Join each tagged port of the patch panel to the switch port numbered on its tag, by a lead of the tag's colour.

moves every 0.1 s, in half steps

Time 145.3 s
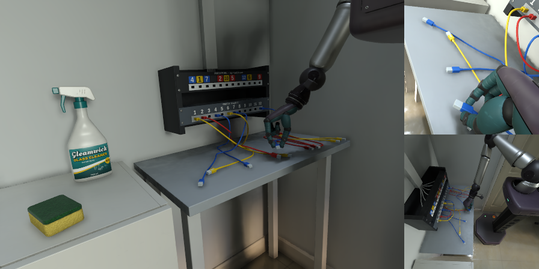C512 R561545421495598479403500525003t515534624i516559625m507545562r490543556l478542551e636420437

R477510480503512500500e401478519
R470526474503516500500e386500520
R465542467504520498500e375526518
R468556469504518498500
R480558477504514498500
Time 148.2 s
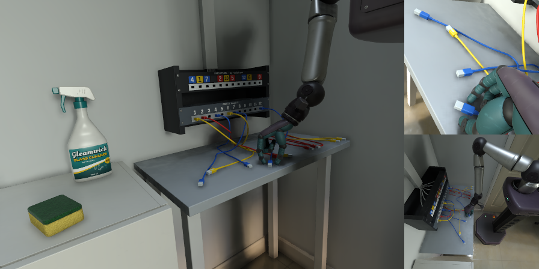C512 R553557414492598483408500538013t515527624i515566625m506543572r490540566l479539559e609427441

R501498498t500510498i501488497m500500501r500500498l501500499
R503482500t501517495i502481494m500500497r500500497l500500497
R508460499499498502500t500499501i500504501m500500501r500500501l500500501
R533446502496492502500i499509502r500500502l500500502
R558448503492486503500t500494501i499510502m500500502l500500502
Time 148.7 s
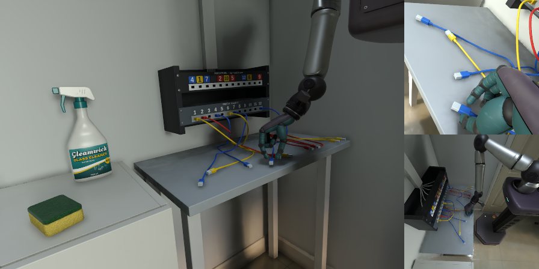C512 R556551415492598481407500536009t515529625i516564625m506544574r490540566l479539559e612422441

R557464505492486503500t499497500i499504501m500500501l500500501
Rt500499500
Rt500501500i500499500
R503498500
hold
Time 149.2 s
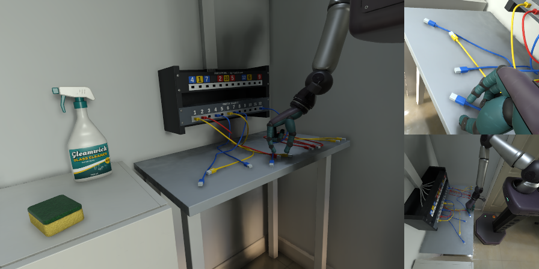C512 R561548415492597478405500531011t515528624i515566626m506543574r490540566l478539560e627420439

hold
R503498500
R510496506497496500500
R518494516496492502500
R529496528496490502500e556506485
R538494539495486503500e462462501
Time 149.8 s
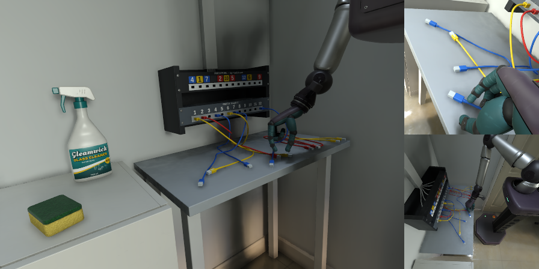C512 R564547417492597476404500528011t515528624i515566626m506543574r490540566l478539560e636421437

R549490551490480502500e389432511
R557484556485474502500e369432510
R572480569480468501500e381454505
R587480582476464500500e405484505
R595480595474460499500e425510506
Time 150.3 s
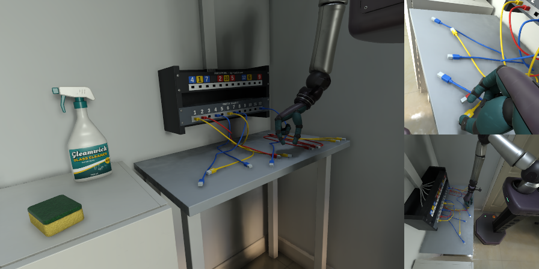C512 R575545430495594467401499512011t515528624i515566626m506543574r490540566l478539560e615411438

R597484602473460497500e448540510
R589488605474462496500e465560512
R579492607476464494500e481584515
R561506594480470496500
R547526574484476497500
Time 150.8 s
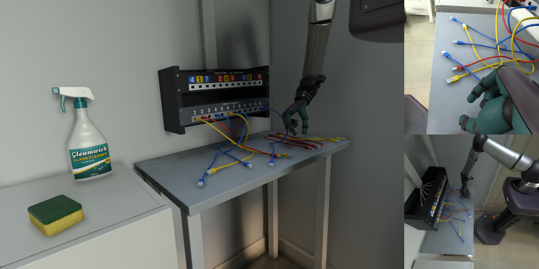C512 R593543451507587451401501486011t515528624i515566626m506543574r490540566l478539560e608423441

R531540543490484496500
R519548514
R508538499498496499500
R502524494
R501510496
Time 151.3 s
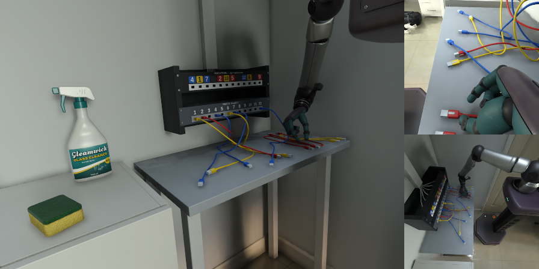C512 R597550456512584448402501479011t515528624i515566626m506543574r490540566l478539560e608437442

hold
hold
hold
R506504481502494501500
R511512467504488501500
R513520461504486501500e477500499
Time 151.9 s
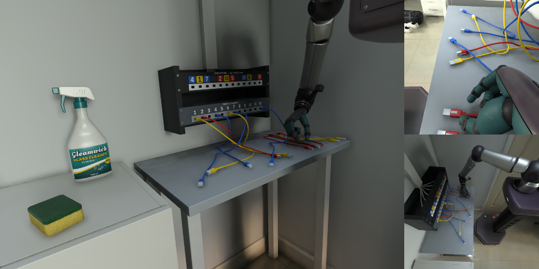C512 R598552454513585449403501477011t515528624i515566626m506543574r490540566l478539560e608437442

R512526468
R507526480500494500500
R504524490
R501520496500498500500
R500516497
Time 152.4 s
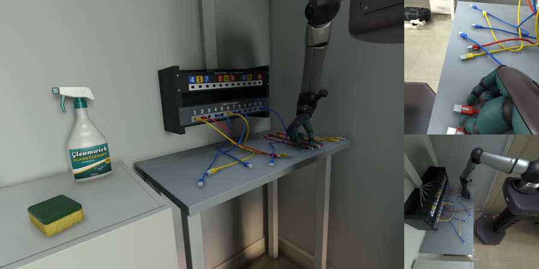C512 R599557450515585450404501472011t515528624i515566626m506543574r490540566l478539560e605440441

R500510497
Rt499500500
Rt499505500i500495500
hold
hold
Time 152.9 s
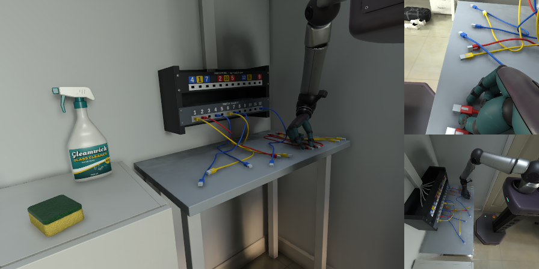C512 R599557450515585450404501472008t517530625i516564626m506543574r490540566l478539560e605440441

Rt499505500i500494500
Rt499505500i500493500
Rt498505500
Rt498506500i500491499
Rt499505498i500491497
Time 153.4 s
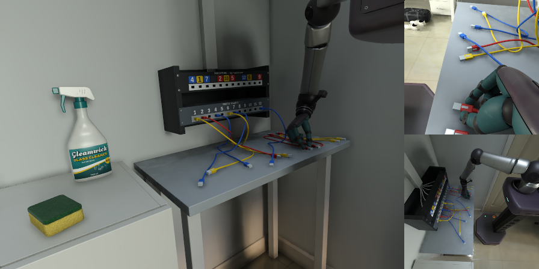C512 R599557450515585450404500472002t516535625i516561627m506543574r490540566l478539560e605440441

Rt500512495i502484494m500500497r500500498l501500498
Rt501519492i503478490r500500497
R505506497t501521492i503478491m500500497l501500497
R504500498i504480492m500500497r500500497
R504492501t501520493m500500497r500500497l501500497
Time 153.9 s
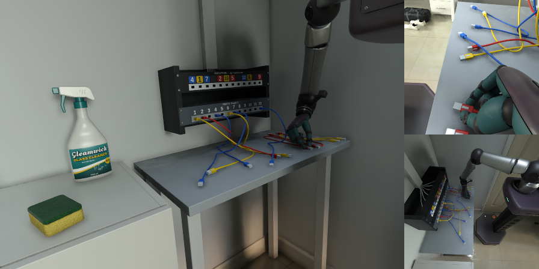C512 R599557450515585450404500472001t516536624i516558626m506544571r490540563l479539557e605440441

R503484503m500500497
R500478503t501517494i501482493m500500497r500500497l500500498
R499476502t501511497i498488496m500500497l500500498
R500480500t501509497i498489496m500500497r500501497l500500498
Rm500500497r500501497l500501498
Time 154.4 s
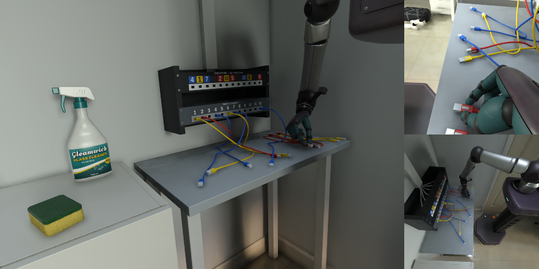C512 R599553451515586451404501472001t515535625i516559626m506544566r490540559l479539553e605437441

Rm500500497
Rm500501498r499501498l500501499
hold
hold
R498476499497500500500t501511497i502488496m500500499r500502499l500501499
R497452500494502498500
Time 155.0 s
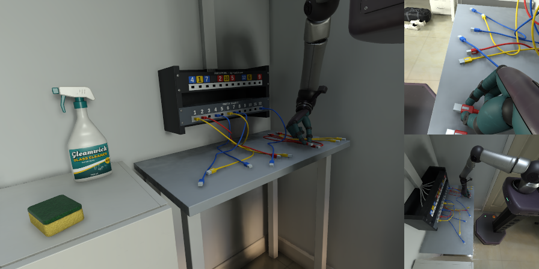C512 R599552451515585450404501472002t515535624i516558626m506545563r490542556l478541551e605436441

R489430501489516498500
R479424497484532497500
R469434496483546498500e518446497
R464446498484556500500e528452498
R462458498484560500500e534452495
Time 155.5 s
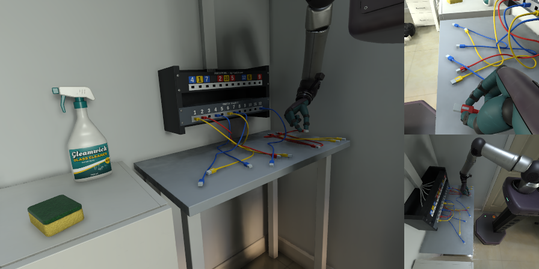C512 R594539450505580440400501493002t514535625i516558626m506545563r490543556l478542551e606426441

R460464497486564501500e531456495
R457468494486564504500
R458468493486566504500
R457470494488568505500
R458472493488570505500
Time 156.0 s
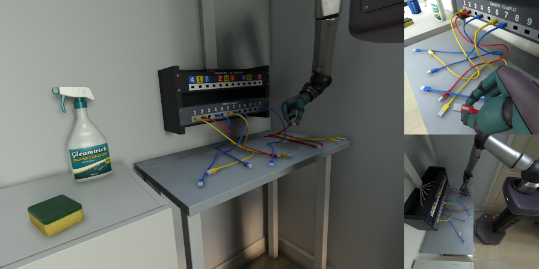C512 R585532450476574437407501537002t514535625i516558626m506545563r490543556l478542551e612417440

R456474493488570508500
R455474490489570509500e546462487
R454474492491570511500e549468487
R454474492492570509500e553468485
R453476490492570509500e550474485
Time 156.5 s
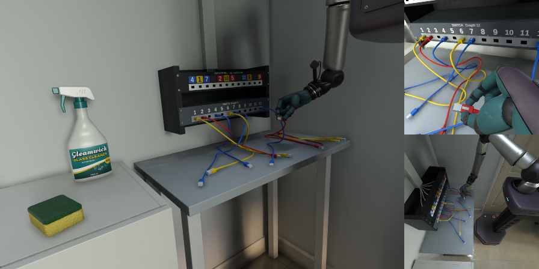C512 R574527449443567452435500576002t514535625i516558626m506545563r490543556l478542551e620409437

R451476489495570509500e543482487
R451476489495570509500
R451476489498572509500
R448476489498572509500
R448476489498572506500
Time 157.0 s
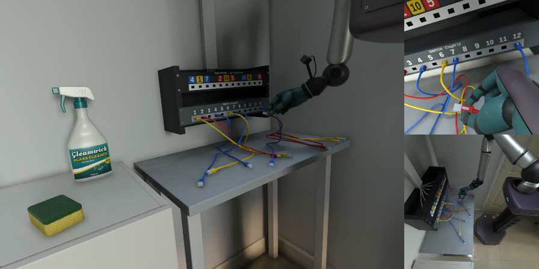C512 R563522449423561483479500598002t514535625i516558626m506545563r490543556l478542551e627407436

R448478489499572504500
R448478489499572502500
R448482489500572500500t502514495i502485495
R447482491500572500500t502516495i503483494
R447484491500570497500t502518494i503481493
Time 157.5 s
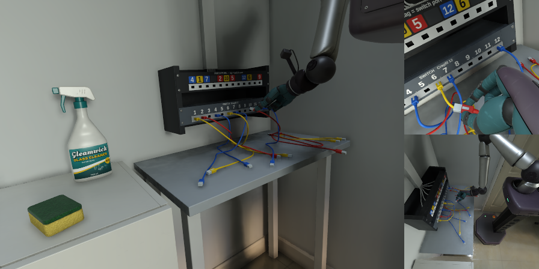C512 R552517449422559522528501596001t515535624i516558626m506545563r490543556l478542551e617413439

R447486493498570496500t503520493i504479492
R447488493498566496500t503522492i504477491
R447490496497564495500t503523491i504477490
R449492498495560493500t503521492i500479490
R450494499492556493500t504514495i500485494
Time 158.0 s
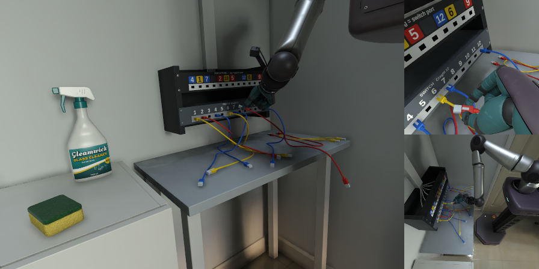C512 R541515449441562553567500574001t513535624i517557626m506545562r490543556l478542551e600423440

R453496502492552493500t504511497i500489496
R455498506490548494500t505511497i498488496
R457500510488542492500i501489496
R458504514484536491500
R463510518480528490500
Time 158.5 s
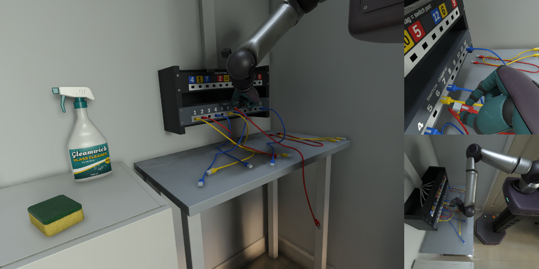C512 R533515451464569563587500549002t516534625i516558626m506545562r490543556l478542551e589431439

R468514525478520489500
R473516527477512490500
R478518528477504490500t500512496i502488496
R483518528477502490500
R486516525478500491500e502510501
